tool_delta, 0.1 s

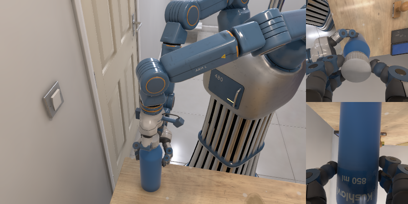R -4 674 504, -22 38 -90, 97 0 -23, 65, tips 0 -42 115, 16 44 117, -16 46 118. L -3 554 486, 0 100 0, -30 0 -96, 39, tips 0 32 115, 13 -30 117, -19 -30 117. Camera 811, 0 65 76, 100 0 0

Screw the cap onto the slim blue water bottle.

R500500501499500500502t500500500i500501500m500501500 L500500501500500501502t500500500i500499500m501499500
